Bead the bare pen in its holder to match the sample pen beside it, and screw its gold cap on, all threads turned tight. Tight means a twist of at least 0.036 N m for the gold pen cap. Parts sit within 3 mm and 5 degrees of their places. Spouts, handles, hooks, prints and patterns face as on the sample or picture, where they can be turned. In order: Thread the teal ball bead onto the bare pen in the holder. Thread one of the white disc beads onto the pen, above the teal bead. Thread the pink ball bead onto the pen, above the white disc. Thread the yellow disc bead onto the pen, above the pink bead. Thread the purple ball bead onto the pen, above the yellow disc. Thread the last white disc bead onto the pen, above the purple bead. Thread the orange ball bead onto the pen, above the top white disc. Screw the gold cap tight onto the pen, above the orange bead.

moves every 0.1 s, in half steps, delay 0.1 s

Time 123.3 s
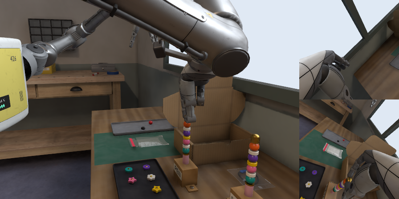C513 R523539368500600500485500599005t517536622i519566624m507548568r489547560e458473308 L492494531500600500400500498103t509510633i525388635m506387635r489387631e394483564

R496500502498388500500m500499503r500499503e570538605
R494498500498388500500i499500500m500499506r500499505
R496496500498388502500m500500506r500499506
R496498500498388502500m500500507r500499506
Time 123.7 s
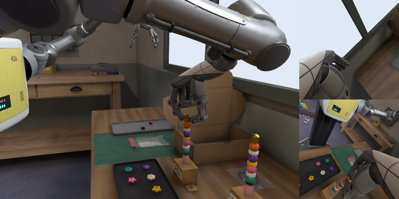C513 R523539369501600501419500558007t517534622i518568624m507547572r489546564e469479327 L492494531500600500400500498103t509510633i525388635m506387635r489387631e394483564

R496500500498388502500m499500506r500499505
R496498500498388500500m499500502r500498504e513482591
R494498500496388500500m500500502
R494496498496386500500m500500502
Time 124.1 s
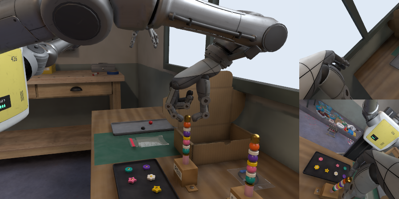C513 R523539369500600501401500484007t517534622i518568624m507547578r489544570e472476343 L493494531500600500400500498103t509510633i525388635m506387635r489387631e394483564

R496498496498386500500
R498498496498388500500e479440518
R496498496498388498500m500500501
R496496496498388498500
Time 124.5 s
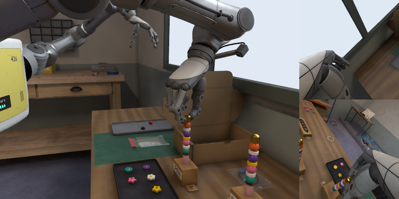C513 R523539369500600500443500418007t517534622i518568624m507547579r489543571e468464346 L493494531500600500400500498103t509510633i525388635m506387635r489387631e394483564

R496496496500388498500
R498496496500388500500e463450459
R498496496500388500500
R498496498500388498500
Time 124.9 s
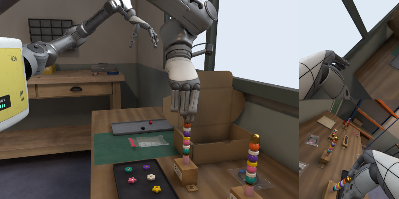C513 R523539368499600500519500402007t517534622i518568624m507547580r489543571e460453337 L492494531500600500400500498103t509510633i525388635m506387635r489387631e395483564

R498498498500388498500
R498498498500396498500e462492417
R498498496500434498500
hold
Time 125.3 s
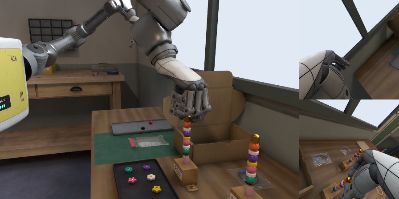C513 R523539368500600499581500441007t517534622i518568624m507547580r489543571e452450321 L492494531500600500400500498103t509510633i525388635m506387635r489387631e395483564

R498500500502496500500
R498500500
hold
Rt500501500i500498499
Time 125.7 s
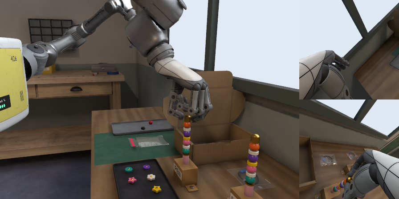C513 R523539368500600500584500445007t517534622i518568624m507547580r489543571e452450320 L493494532500600500400500498103t509510633i525388635m506387635r489387631e394483564

R498498496500498500500t501504501i501494500
R498498498500496500500t501504500
R498498498500500500500t501505500i501495500
R498500498500504500500t500504499i500496498
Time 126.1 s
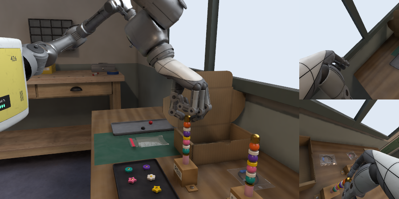C513 R523539368500600500585500447003t517536623i519564625m507547580r489543571e452450320 L492494531500600500400500498103t509510633i525388635m506387635r489387631e395483564

R498500498500506500500t501513495i502487493m500500497r500500498
R498500498500514500500t502521490i504479487r500500497
R498498498500548500500t503523489i505478486m500500496r500500497
R498498498500584500500t502523490m500500497r500500497
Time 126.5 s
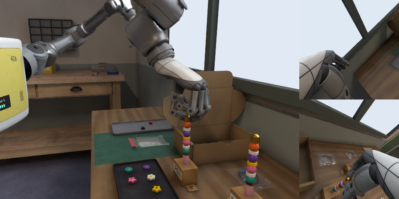C513 R523539368500600500579500439000t518538622i519562623m507547577r489543569e454450324 L492494531500600500400500498103t509510633i525388635m506387635r489387631e394483564

R498498500500604500500t502523490i504479487m500500497r500500497e544516589
R498498500500610500500t502523490m500500497r500500497
R498498500500610500500t502523490m500500497r500501497
R498498500498608500500t502523490m500500497r500501497
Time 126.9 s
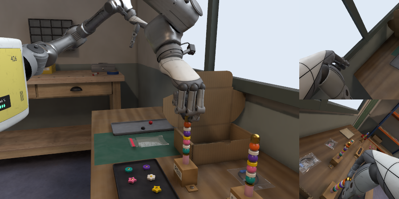C513 R523539368500600500519500402000t518539622i519562623m507547573r489544565e462455339 L493494532500600500400500498103t509510633i525388635m506387635r489387631e395483564

R498498498498610500500t502523490m500500497r500501497
R498500500500610500500t502523490m500500497
R498500500500608500500t502523490m500501497r500501498e534566527
R498500498500608500500t502523490
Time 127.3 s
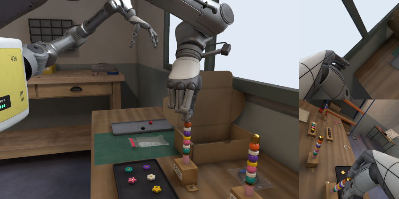C513 R523539369500600500445500417000t518539622i519562623m507547569r489545561e469466346 L493494531500600500400500498103t509510633i525388635m506387635r489387631e394483564

R498500498500610500500t502523490m500501499r500502499
R498500498502610500500t502523490
R498500496502608500500t502523490
R498500496502608500500t502523490e502532452
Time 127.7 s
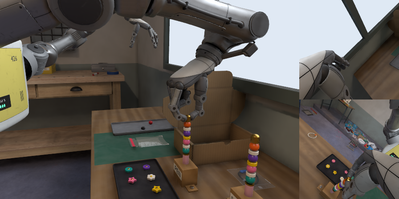C513 R523539369500600499402500478000t518539622i519562623m507548568r489547560e472477342 L493494531500600500400500498103t509510633i525388635m506387635r489387631e394483564

R498500496502610500500t502523490
R498498496502610500500t502523490
R498498496502610500500t502523490
R498498496502610500500t502523490e455476404
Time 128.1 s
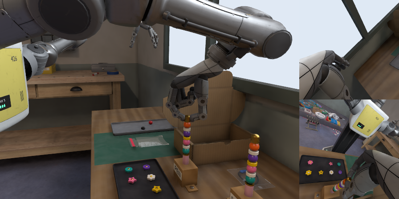C513 R523539369500600499415500552000t518539622i520562623m507548568r489547560e468477326 L492494531500600500400500498103t509510633i525388635m506387635r489387631e394483564

R498498496502612498500t502523490
R498498496502610498500t503523490
R498498496502600498500t503523490
R498498496504588498500t503523490
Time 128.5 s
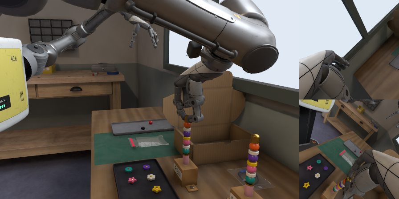C513 R523539368499600499475501597000t518538622i520562623m507548568r489547560e457469309 L492494531500600500400500498103t509510633i525388635m506387635r489387631e394483564

R498498496504572498500t503523490e458482451
R496498496502556498500t503523489
R498498498502534498500t503523489
Rt503523489
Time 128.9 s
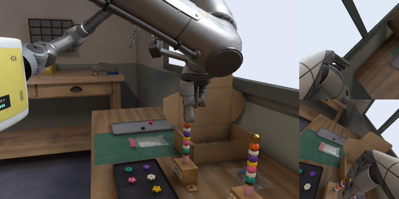C513 R523539368500600500521500598000t518538622i520562623m507548568r489547560e450465301 L492494531500600500400500498103t509510633i525388635m506387635r489387631e394483564

Rt503523489
R498498498500500500500t503523489
Rt503523489
Rt502518493i502484491
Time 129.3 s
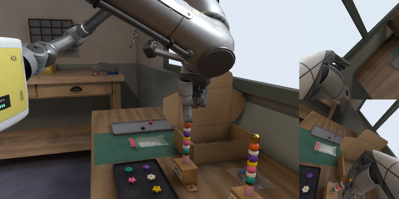C513 R523539368500600500523500597000t518538622i520562623m507548568r489547560e449465301 L493494531500600500400500498103t509510633i525388635m506387635r489387631e394483564

Rt501506498i501494497
Rt500499500i498500500
Ri495501500
Rt500499500i499501500
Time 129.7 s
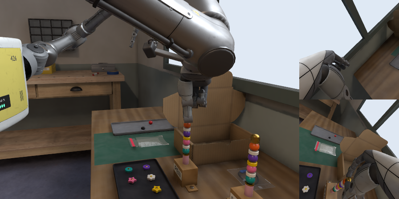C513 R523539368500600500523500597003t517537622i521563624m507548568r489547560e449465301 L492494531500600500400500498103t509510633i525388635m506387635r489387631e394483564

Ri499501500
Rt500497500i499503500
Rt499495500i498506500m500499504r500499503
Rt499495500i497506500m500499507r500497506
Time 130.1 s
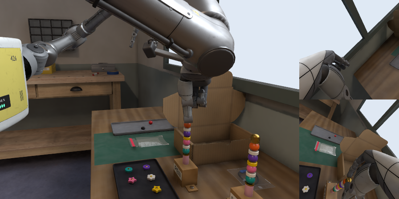C513 R523539368500600500523500597007t517534622i520567624m507548569r489547561e449465301 L492494531500600500400500498103t509510633i525388635m506387635r489387631e394483564

Rt500498500i498503500m500498508r500497507
Rm500500507r500498507
Rm500500505
Rr500500503
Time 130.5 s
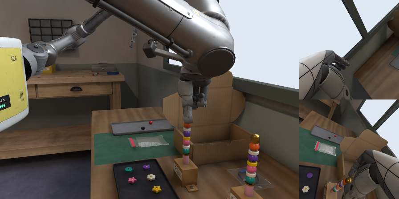C513 R523539368500600500523500597010t517532622i518570624m507547578r489543570e449465301 L492494531500600500400500498103t509510633i525388635m506387635r489387631e394483564

hold
Rr500500501
R498496500t500498500i500502500m500501501
R498484500t499495500i499505500
R496466498t499492500i499508500
R494442498t499490500i499510500
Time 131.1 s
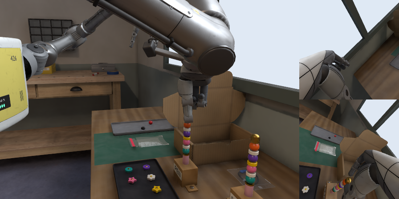C513 R524537368500600500523500597016t516529622i517573624m507547580r489543571e449464301 L493494531500600500400500498103t509510633i525388635m506387635r489387631e394483564

R490422497t498491501i499509501
R470418500e475474492
R448426498e464478477
R432440497
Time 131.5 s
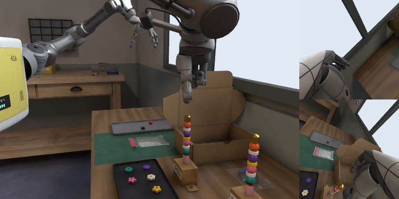C513 R520522368500600500523500597031t514519623i516584625m507547580r489543571e442458299 L492494531500600500400500498103t509510633i525388635m506387635r489387631e394483564

R430450495
R442466498
R460478497
R480490499
